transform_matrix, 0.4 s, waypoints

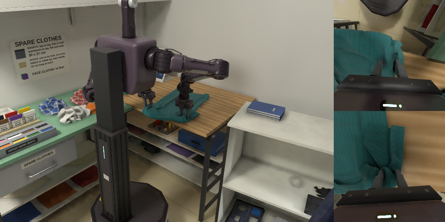R 407 -132 840, 20 4 -98, 17 -99 0, 34. L 357 152 840, 20 4 -98, -17 99 0, 34. Base. Camera -953 -1073 1661, 70 57 -43, 63 -77 2
right matrix: 0.964 0.168 0.205 0.407 0.164 -0.986 0.037 -0.132 0.208 -0.002 -0.978 0.840; gripper: 0.034
left matrix: -0.965 -0.168 0.203 0.357 -0.164 0.986 0.038 0.152 -0.207 0.003 -0.978 0.840; gripper: 0.034
base: 0.000 0.000 0.000

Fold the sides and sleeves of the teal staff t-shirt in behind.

right matrix: 0.964 0.168 0.205 0.405 0.164 -0.986 0.037 -0.134 0.208 -0.002 -0.978 0.848
left matrix: -0.964 -0.168 0.205 0.356 -0.164 0.986 0.038 0.153 -0.209 0.003 -0.978 0.848
